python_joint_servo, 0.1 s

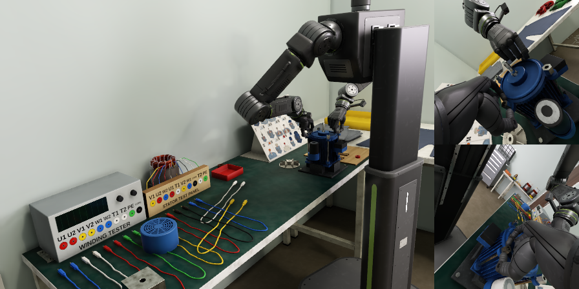R joints 53 60 -110 128 68 -27 -41, 219 -104 167, -1 10 -100, -22 97 10, 9, tips 15 25 90, 15 55 92, 6 37 54, -8 34 49, -18 34 44. L joints 27 43 -77 122 37 -44 -1, 291 9 166, 2 -9 -100, -23 97 -9, 10, tips 15 -24 91, 14 -56 92, 6 -37 53, -8 -34 48, -18 -33 43. Torso joints 870. Base. Camera -779 1151 627, 81 -50 -29, -55 -83 -8
right.servo_j([0.927, 1.050, -1.922, 2.230, 1.188, -0.474, -0.722])
right.gripper.move(0.009)
right.move_thumb(0.015, 0.025, 0.090)
right.move_index(0.015, 0.055, 0.092)
right.move_middle(0.006, 0.037, 0.054)
right.move_ring(-0.008, 0.034, 0.049)
right.move_little(-0.018, 0.034, 0.044)
left.servo_j([0.474, 0.746, -1.342, 2.130, 0.639, -0.770, -0.021])
left.gripper.move(0.010)
left.move_thumb(0.015, -0.024, 0.091)
left.move_index(0.014, -0.056, 0.092)
left.move_middle(0.006, -0.037, 0.053)
left.move_ring(-0.008, -0.034, 0.048)
left.move_little(-0.018, -0.033, 0.043)
torso.move(0.870)
base.move(0.000, 0.000, 0.000)

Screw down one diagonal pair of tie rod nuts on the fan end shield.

right.servo_j([1.109, 0.843, -1.996, 2.083, 1.710, -0.802, -1.440])
right.move_thumb(0.014, 0.024, 0.090)
right.move_middle(0.006, 0.037, 0.060)
right.move_ring(-0.008, 0.033, 0.053)
right.move_little(-0.018, 0.033, 0.047)
left.servo_j([0.060, 0.614, -1.095, 2.230, -0.056, -1.030, 0.561])
left.gripper.move(0.011)
left.move_thumb(0.015, -0.023, 0.091)
left.move_middle(0.006, -0.037, 0.055)
left.move_ring(-0.008, -0.034, 0.049)
left.move_little(-0.018, -0.034, 0.043)
